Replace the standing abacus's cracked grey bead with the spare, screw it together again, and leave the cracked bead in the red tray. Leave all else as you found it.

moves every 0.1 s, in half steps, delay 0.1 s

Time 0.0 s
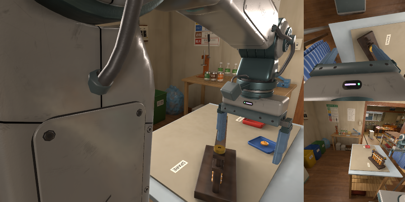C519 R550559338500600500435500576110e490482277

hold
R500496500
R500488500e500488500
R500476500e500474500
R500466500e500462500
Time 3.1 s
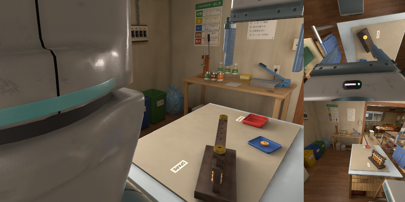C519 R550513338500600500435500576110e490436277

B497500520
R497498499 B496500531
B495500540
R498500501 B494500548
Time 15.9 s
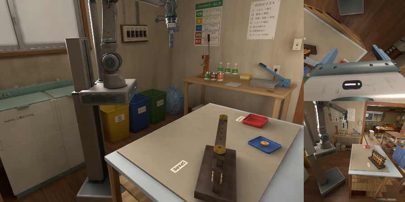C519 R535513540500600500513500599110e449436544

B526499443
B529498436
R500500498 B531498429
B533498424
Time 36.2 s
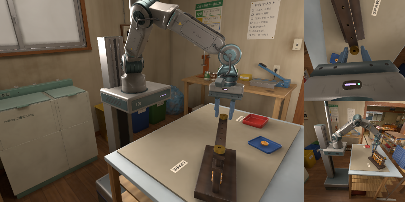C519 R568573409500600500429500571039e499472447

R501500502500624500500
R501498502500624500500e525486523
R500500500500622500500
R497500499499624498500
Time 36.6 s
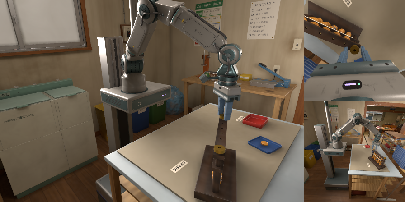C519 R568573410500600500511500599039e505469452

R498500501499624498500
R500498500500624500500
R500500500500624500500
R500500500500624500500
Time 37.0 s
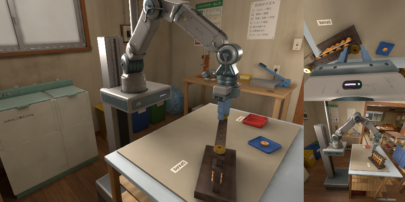C519 R568573409500600500585500553039e511466458

R501500502500622500500
R500498500499622498500
R500500500499624498500e524498521
R500500500500624500500
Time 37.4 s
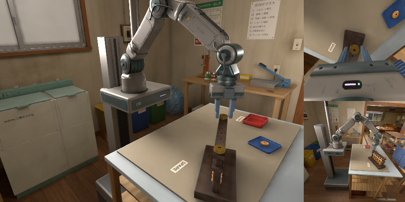C519 R568572410500600500594500467039e517465464

R500500500500624500500
R500500500500624500500
R500500500500624500500
R500500500500624500500
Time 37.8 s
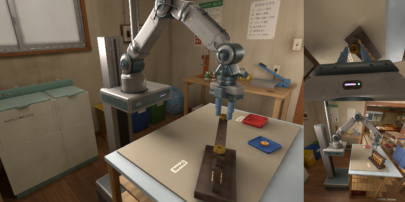C519 R568572410500600500543500410039e521466467

R500500500499622498500
R498500501497606499472
R498500501500524500500
R500500500501434502500
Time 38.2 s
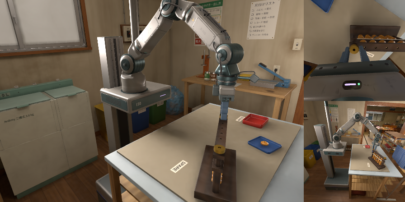C519 R568572410500600500472500404029e528467473

R499500498501386502500e468494472
R499500498500374500500
R500500500500374500500
R500500500500376500500
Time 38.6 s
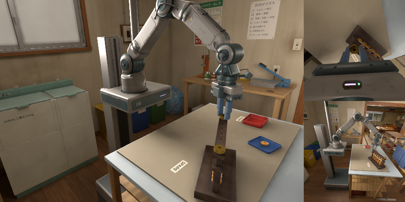C519 R568572410500600499554500416029e521466467

R500500500501376502500
R500500500501376502500
R498500501501376502500
R498500501501376502500
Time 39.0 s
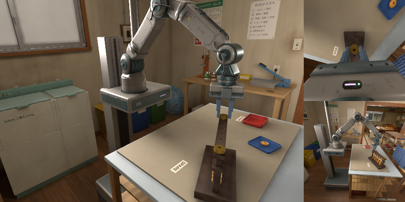C519 R568572409500600499600500490029e515466462

R498500501501376502500e468506470
R497500499501376502500
R496500500501376502500
R496500500499376503500
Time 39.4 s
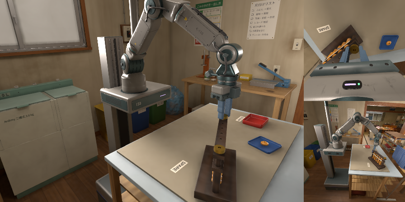C519 R568572410501600500577499564029e510466458

R496500500499378503500
R496500500499378503500
R495500499499376503500
R495500499499376503500e470518469
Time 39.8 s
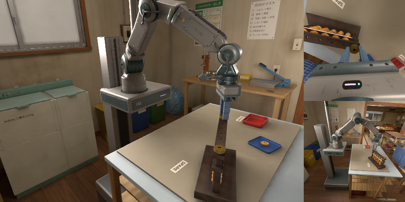C519 R568572410501600500487500599029e503469451

R496500498499376503500
R496500498499376503500
R496500498498376501500
R495500496500376500500
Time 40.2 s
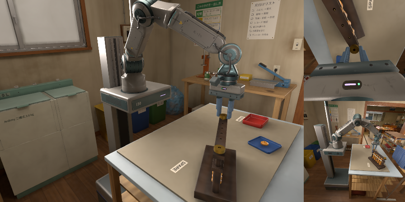C519 R568572410500600500414500552029e497473445

R495500496501376502500
R497500495499386503500e475528473
R497500495498426501500
hold
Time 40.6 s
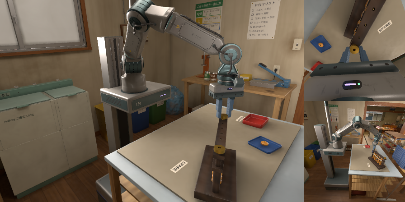C519 R568572410500600500402500478029e492478440

hold
hold
R497500495498550501510
R497500495498600501500
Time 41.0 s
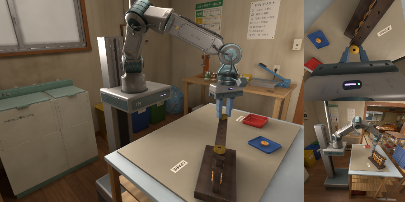C519 R568572410500600500401500488034e493477441

R498500497498626501500
R501500502500626500500
R501500502499624498500
R501500502499624498500
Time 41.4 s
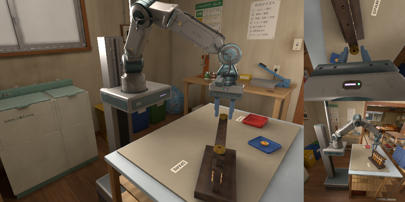C519 R568572409500600500422500562039e497473445

R501500502500624500500
R501500502500624500500e526488524
R500500500500624500500
R500500500500624500500
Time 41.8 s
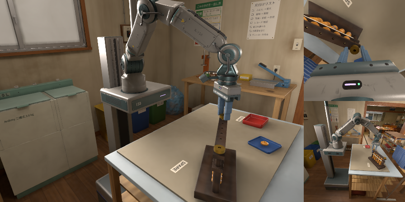C519 R568572410500600500511500599039e505469452

R499498498500624500500
R500500500499624498500
R500500500499624498500
R498500501500622500500
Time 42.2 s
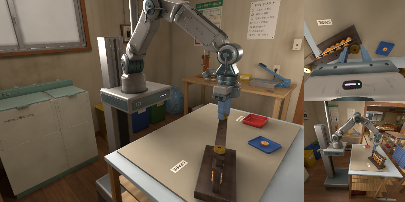C519 R568572410500600500579500562039e509467457

R500498500500622500500
R500500500500624500500
R500500500500624500500e524498521
R500500500500624500500
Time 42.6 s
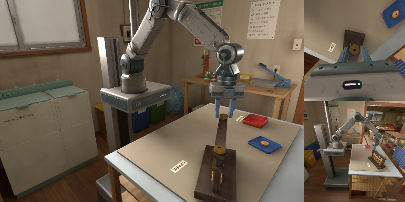C519 R568572410500600500594500467039e517466463

R500500500499624498500
R500500500499624498500
R500500500500622500500
R500500500500622500500
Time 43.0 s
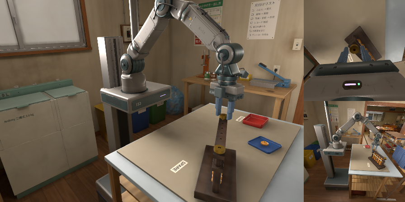C519 R568572410500600500533500406039e523466469

R500500500500624500500
R499500503500608500472
R500500500500524500500
R500500500500434500500
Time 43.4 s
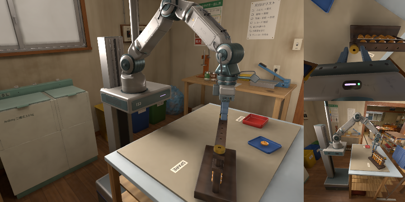C519 R568572410500600500472500404029e527467473

R499500498500386500500e468492472
R499500498498376501500
R499500498500374500500
R500500500500376500500
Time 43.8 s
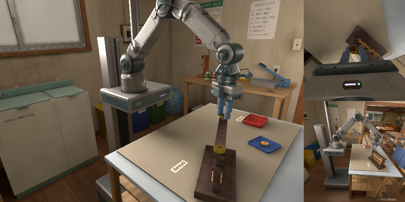C519 R568572410500600500554500416028e521465467

R498500501500376500500
R498500501501376502500
R498500501501376502500
R498500501501376502500e467504471
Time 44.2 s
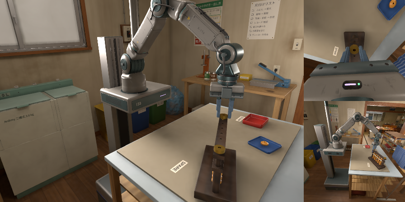C519 R568572410500600500599500490028e515465462

R498500501501376502500
R497500499501376502500
R497500499501376502500
R496500500501376502500
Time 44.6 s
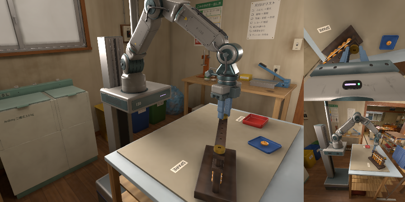C519 R568572410501600500577500563028e510466458

R496500500499376503500
R496500500499376503500
R497500499499376503500
R499500498501378502500e468518470
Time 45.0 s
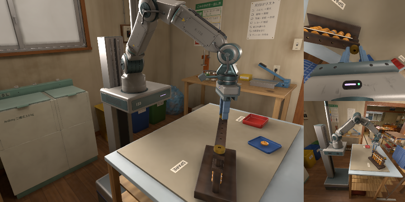C519 R568572410500600500487500599027e503469451

R500500500500378500500
R498500501500376500500
R498500501501376502500
R498500501501376502500
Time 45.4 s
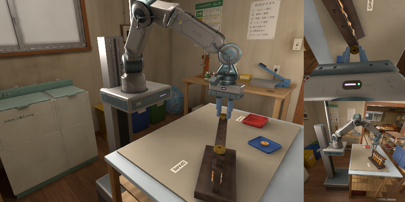C519 R568572410500600500415500552027e497473445

R498498501501376502500
R498494501501384502500e471524475
R498496501500426500500
R498498501500472500500
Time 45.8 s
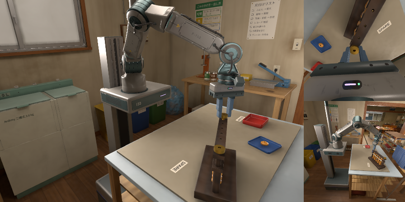C519 R568571410500600500402500479027e492477441

hold
hold
R498484504
R495472507500506500500
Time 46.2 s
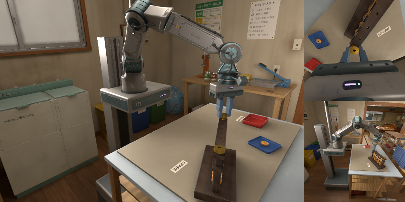C519 R568570410500600499403500477027e492477441

R490476527500524500500
R489496545500546500500
R490516554500572500500
R487532556500594500500
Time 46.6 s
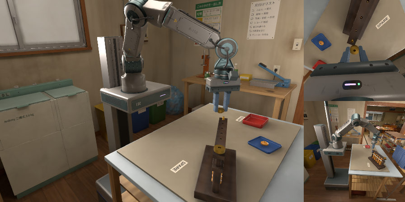C519 R566569418500600499400500508027e492470447

R486542555502604499500
R488546551502606499500
R489550548500606500500
R489552545500608500500
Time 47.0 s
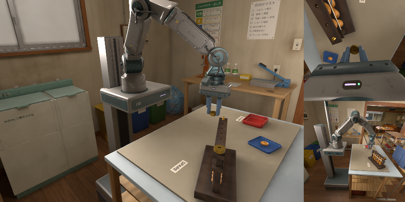C519 R563579429500600500433500575027e499465454

R490554543500608500500
R489556541500606500500
R490558538500606500500
R491558536500606500500
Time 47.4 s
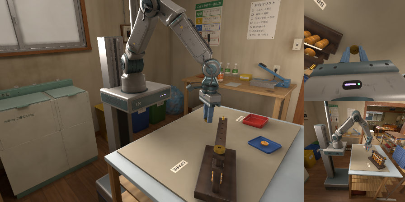C519 R561591437500600500505500600027e509464460

R492560530500608500500
R493564527500606500500
R495568524500596500500
R497568518500580500500
